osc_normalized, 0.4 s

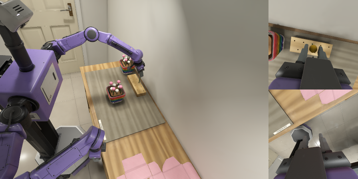R 409 -344 191, 0 0 -100, 2 -100 0, 40. L 702 318 161, 29 10 -95, 34 -94 0, 36. Base. Camera 485 -606 989, 13 66 -74, 99 -7 12

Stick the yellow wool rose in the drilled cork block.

[0.000, 0.000, 0.000, 0.000, 0.000, 0.000, 0.14, 0.000, 0.000, 0.000, 0.000, 0.000, 0.000, 0.53, 0.000, 0.000, 0.000]
